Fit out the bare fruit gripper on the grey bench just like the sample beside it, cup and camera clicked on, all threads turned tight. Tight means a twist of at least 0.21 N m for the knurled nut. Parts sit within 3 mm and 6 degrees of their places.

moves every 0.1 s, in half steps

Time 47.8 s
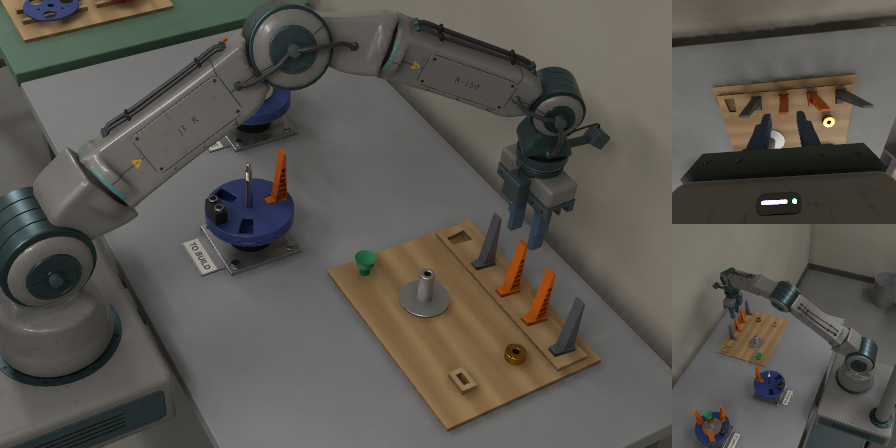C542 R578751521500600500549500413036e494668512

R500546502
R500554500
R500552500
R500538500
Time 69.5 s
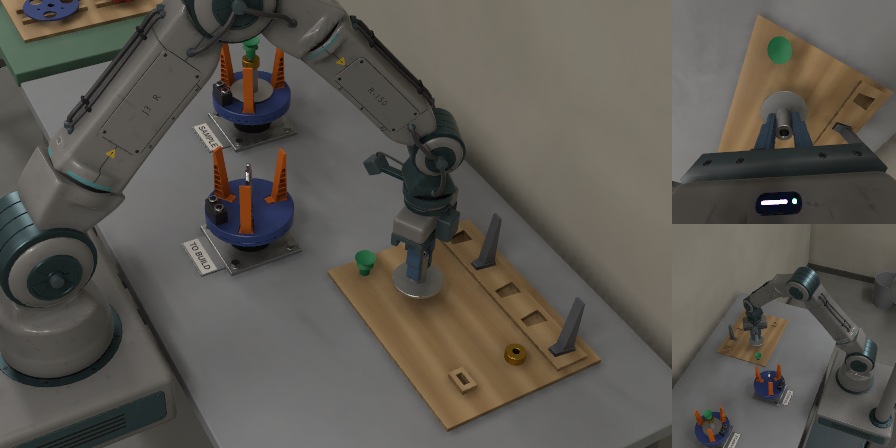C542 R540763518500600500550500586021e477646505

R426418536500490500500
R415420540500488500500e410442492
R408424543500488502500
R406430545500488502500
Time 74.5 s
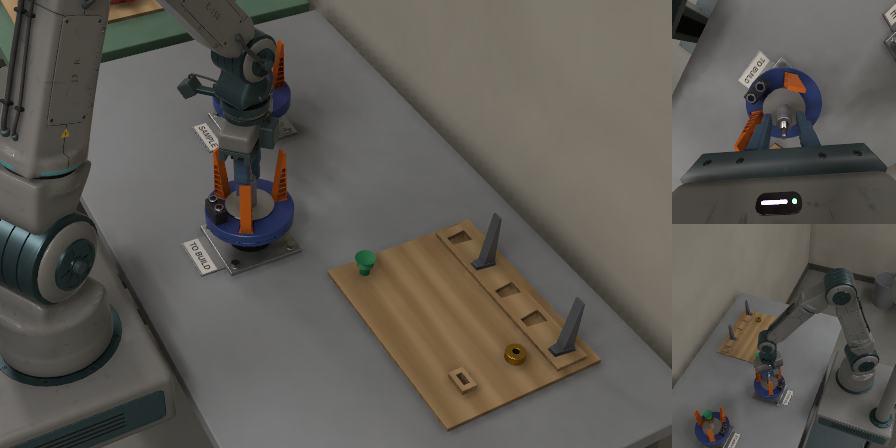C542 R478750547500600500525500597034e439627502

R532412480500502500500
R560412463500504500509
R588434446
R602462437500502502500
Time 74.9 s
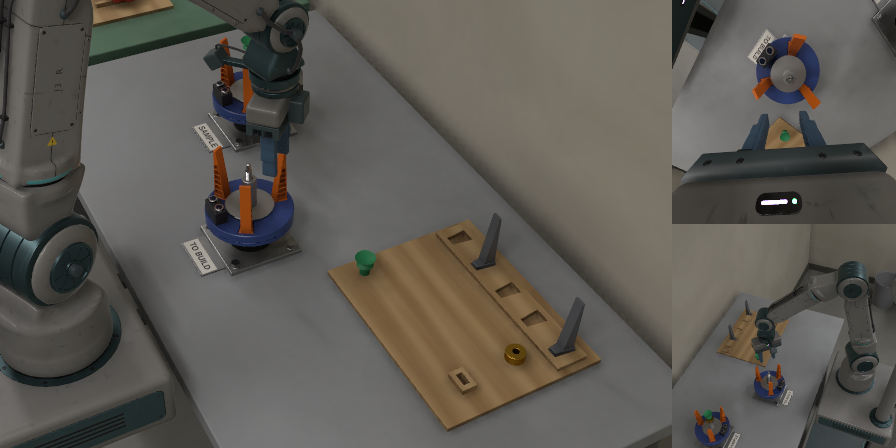C542 R491735539500600500526500596043e436624492

R611488432500502502500
R615502431498504500500
R614514429
R614520431500504500500
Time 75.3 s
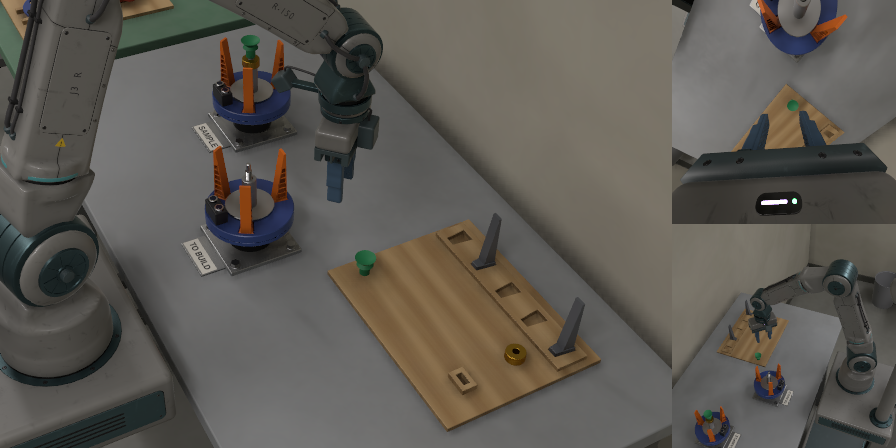C542 R515735525500600500528500596043e446627494

R612528430e573532521
R611532432500502498500
R609536434498502498500
R609540434500504498500
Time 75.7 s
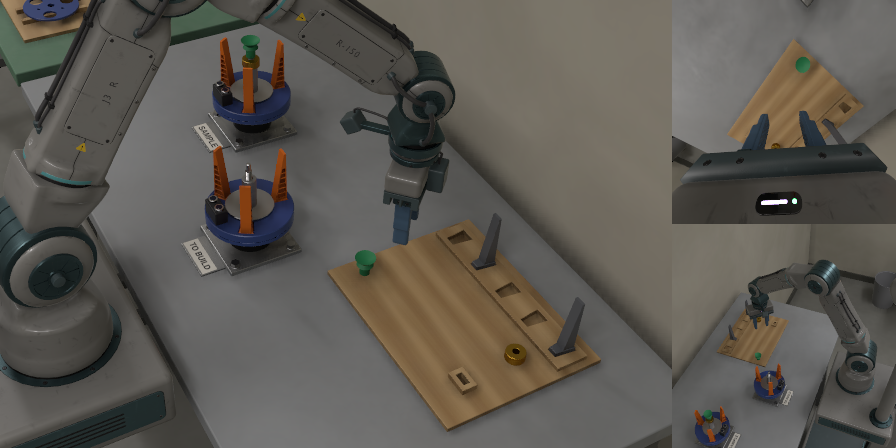C542 R537742511500600500530500595043e462634498

R609546434
R606550435500502498500
R604556437498502500500
R601560440
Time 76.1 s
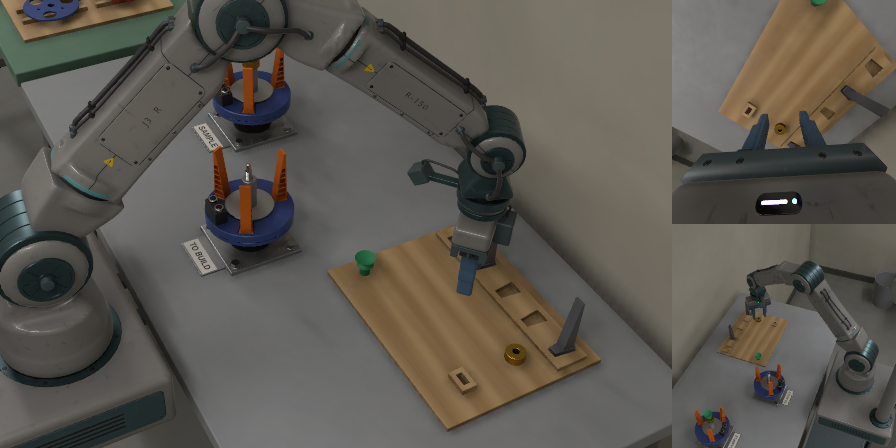C542 R559752498499600500532501595043e482646496

R594566445500502498500
R581568451
R558566465500502498500e559562469
R536562481e543548468
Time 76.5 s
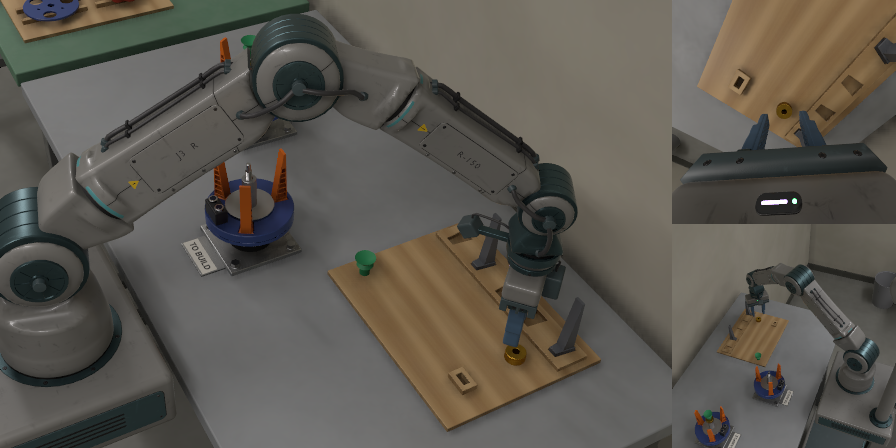C542 R574766489499600500533500594043e497661490

R518546493e525530478
R506530499
R502514502
hold
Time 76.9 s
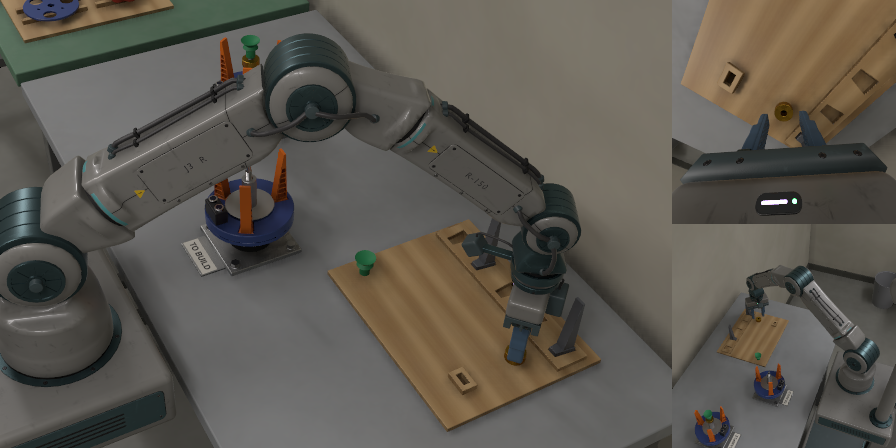C542 R575772489500600500533500594043e501666488

hold
hold
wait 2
R498510500
R498522500
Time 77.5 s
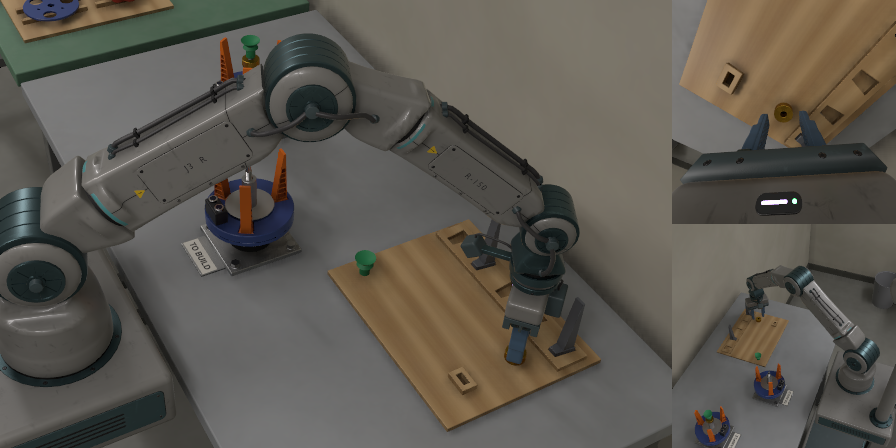C542 R575773489500600500533500594043e501666488

R498530500
R500526500
R498518500
R500510500
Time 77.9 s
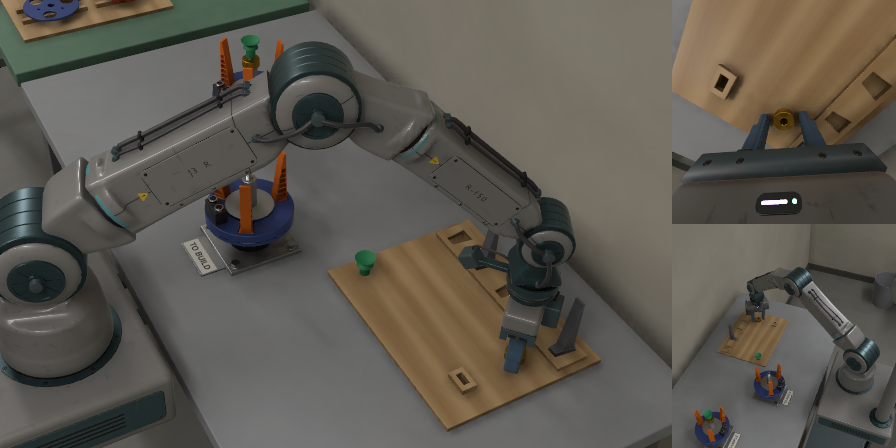C542 R575778489500600500533500594043e502669488

R500504500
hold
R500500500500500500460
R500500500500500500460
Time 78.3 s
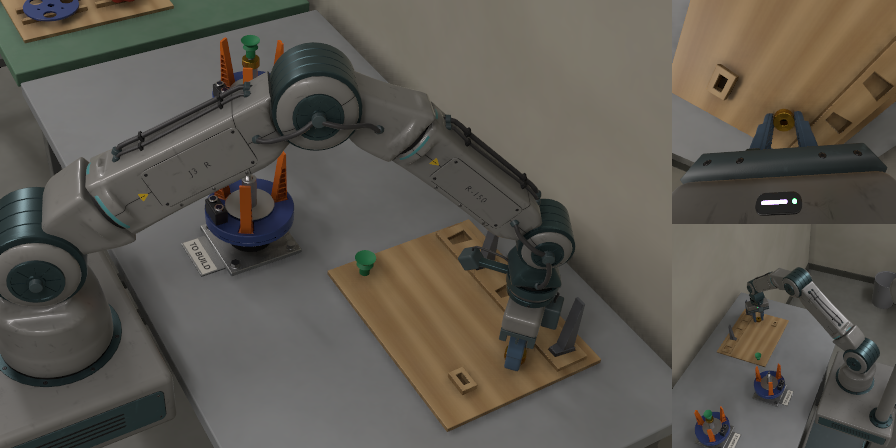C542 R575778489500600500533500594029e502669488

R500500500500500500471
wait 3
R498486502
R493472505
R477452514500496500500e475458493
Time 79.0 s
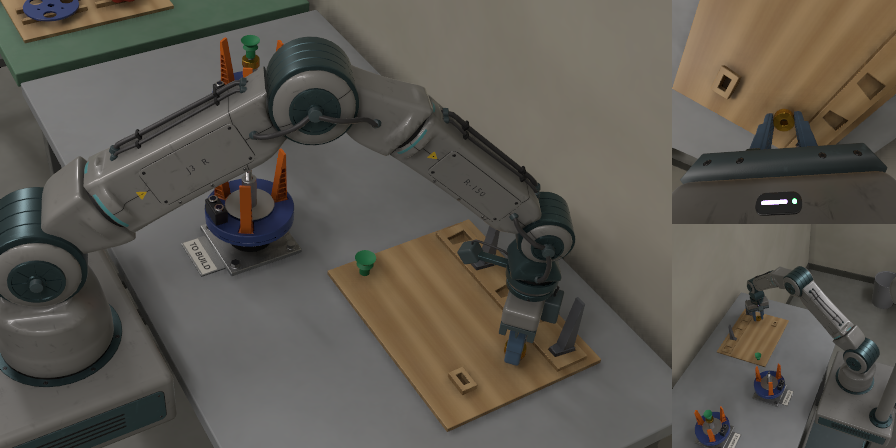C542 R574774489500600500533500594029e501667488

R456442526500490500500e460440494
R433430542500484500500
R412430554500478500500
R400432562500476500500
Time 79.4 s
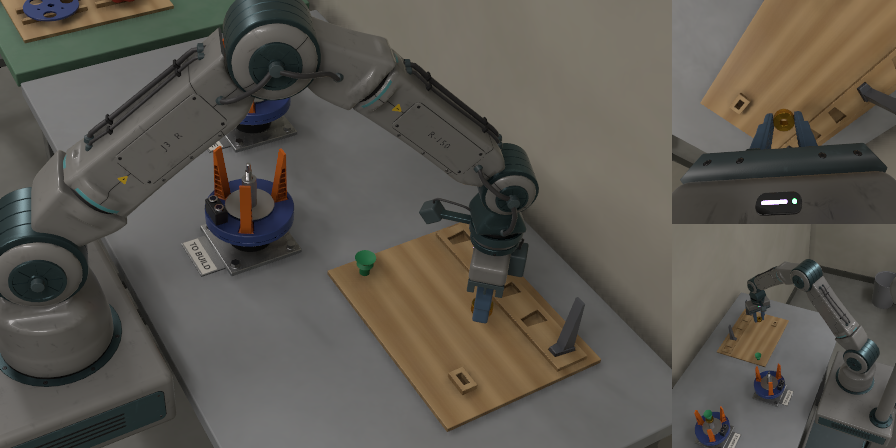C542 R559761498501600500521500598029e490653488

R396438563500476502500
R395442565500476502500
R393446567500476502500
R391450566500476502500
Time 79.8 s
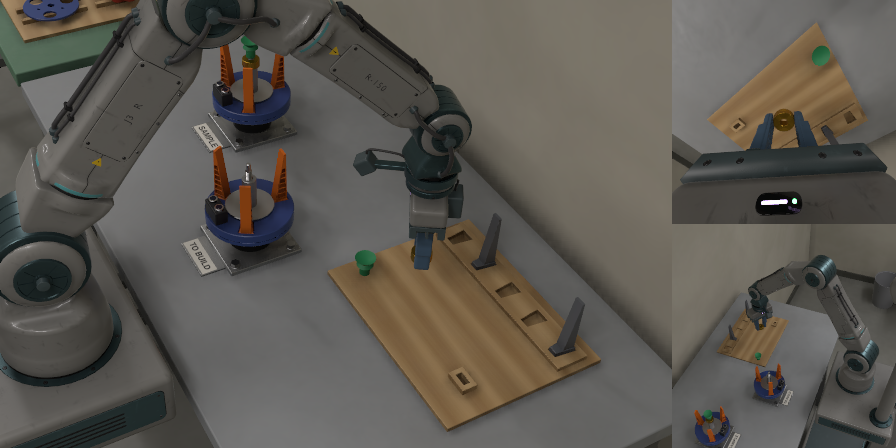C542 R538749511501600500504500600029e473638490

R391452566500476502500
R391456568500476502500
R391458568500476502500
R389460568500476502500
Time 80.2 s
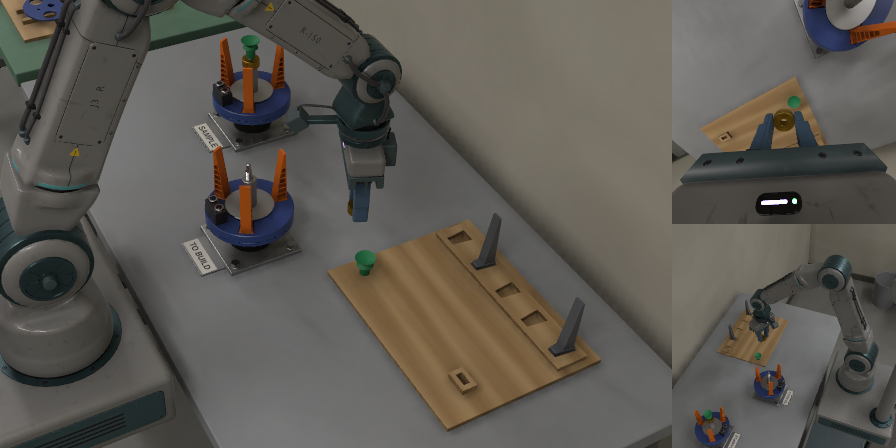C542 R516740525500600500487500599029e456629490

R388462570502476500500
R388466570502476500500
R389470568500476502500
R393478567500478502500
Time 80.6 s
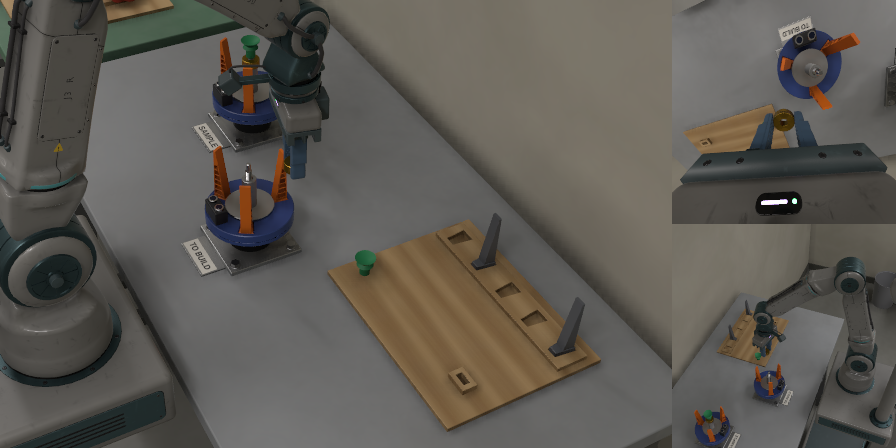C542 R493734538500600500471500596029e442625488

R400488562500482502500
R424508546500488500500
R451526531500494500500
R477532516
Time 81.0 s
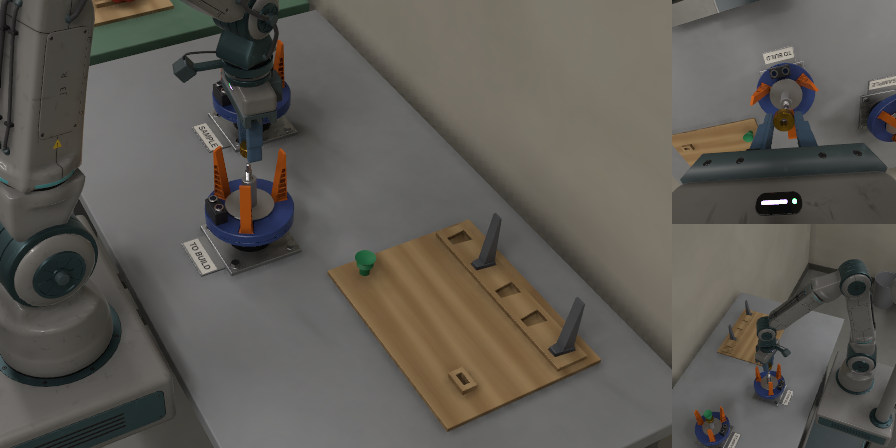C542 R479736547500600499463501593029e437624489

R493526507
R500514500
hold
hold
hold
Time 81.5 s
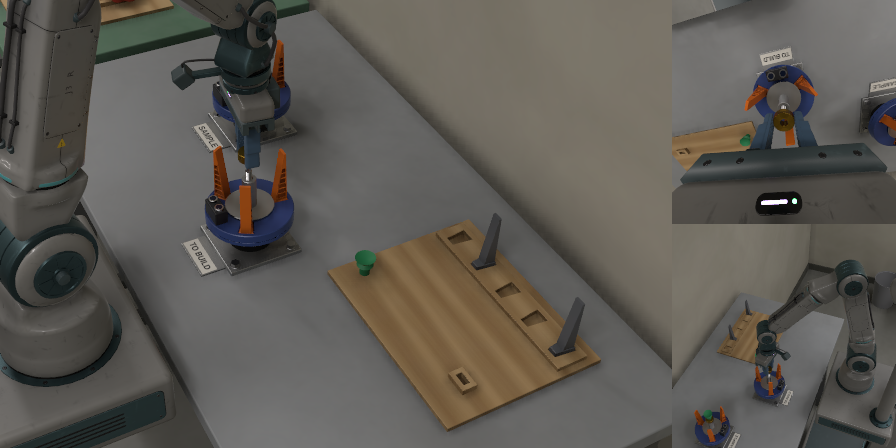C542 R478739547500600500464500593029e439625491

hold
R500504498
R501510496
R500514498
R500516500
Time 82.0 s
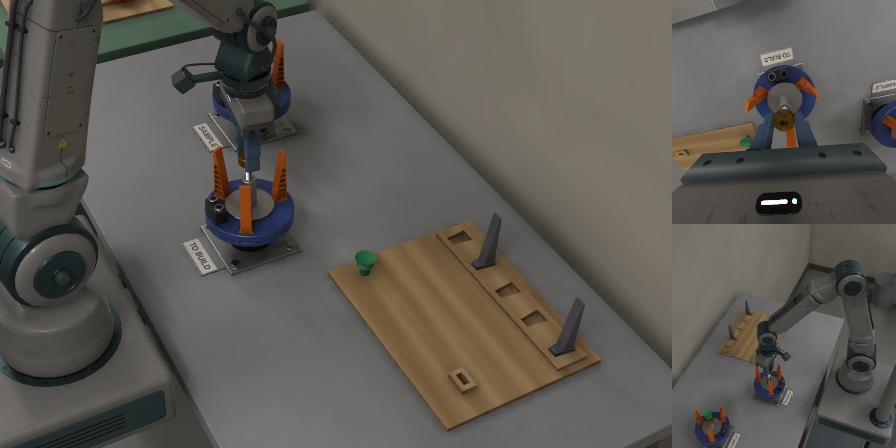C542 R478741546500600500464500593029e439625492

R500518500
R500518498
R500518500
R500516500
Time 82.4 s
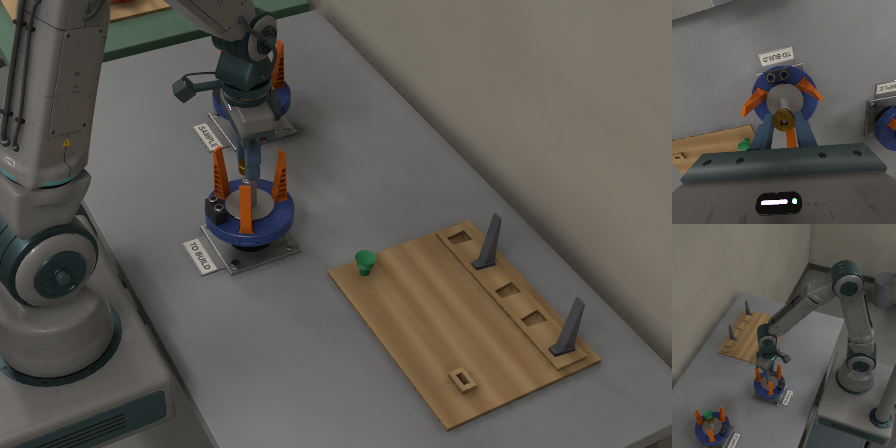C542 R478744547500600500464500593029e441626493

R500516500
R500512500
hold
hold
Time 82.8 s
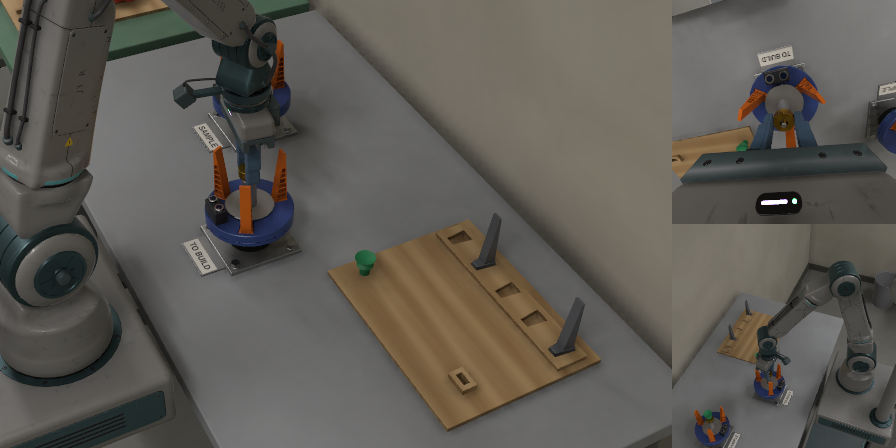C542 R478746547500600500464500593029e443626494

R500502498500516500500
R500502498500536500500e493500507
R500502498500570500500
R500502500500598500500
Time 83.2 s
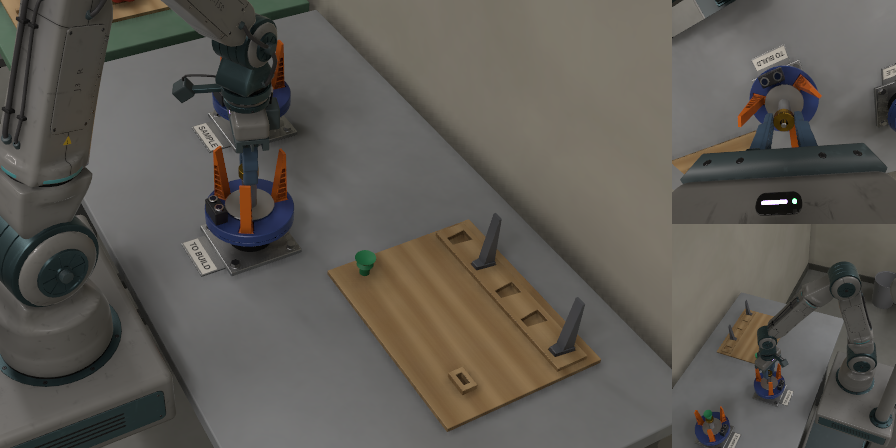C542 R478747547500600500487500599029e442626495

R500502500500614500500
R500502500500618500500
R500502500500618500500
R500502500500618498500
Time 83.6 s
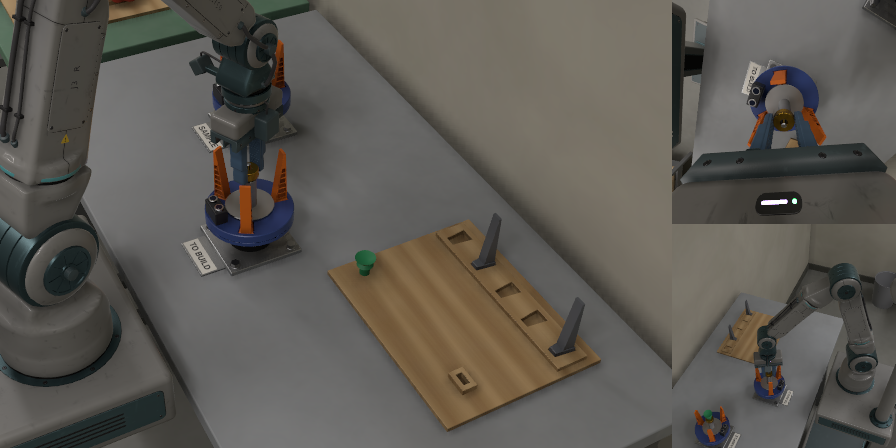C542 R478747547500600500563500578029e440626497

R500502500500618498500
R500502500502618500500
R500502500502618500500
R500502500500618500500
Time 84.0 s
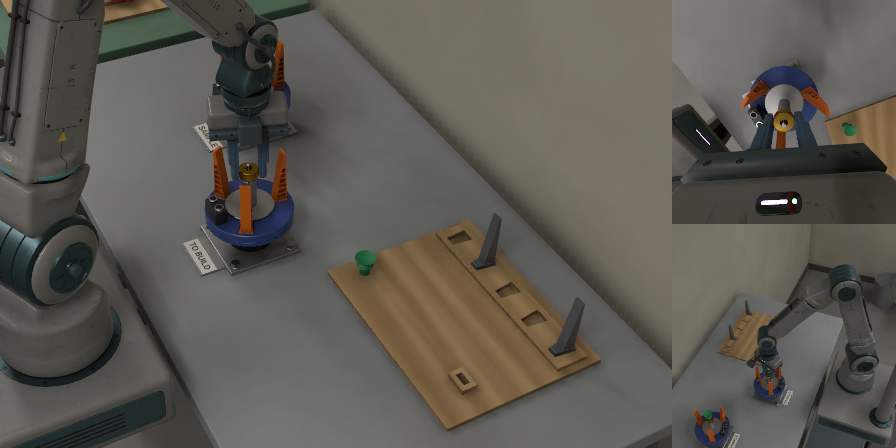C542 R478747547500600500600500508029e438626498

R500502500500620500500
R500502500500620500500
R500502500500618500500e485502513
R500502500500618500500
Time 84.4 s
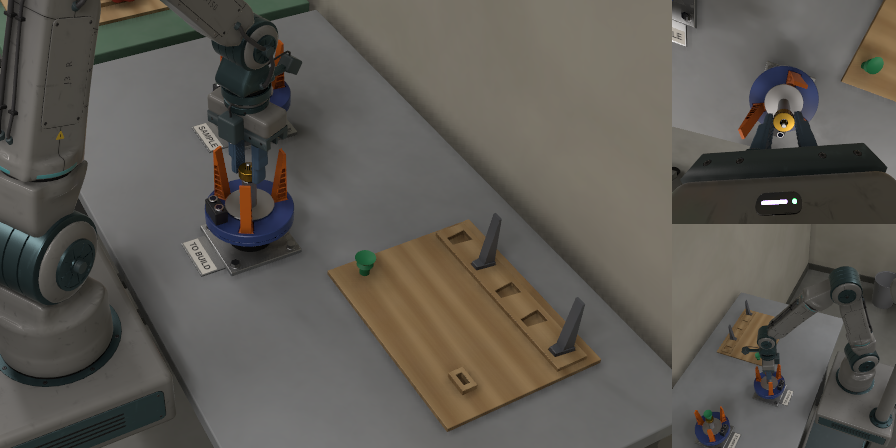C542 R478747547500600500573500432029e436626500

R500502500500618500500
R500502500500618500500
R500502500500618500500
R500500500500618500500
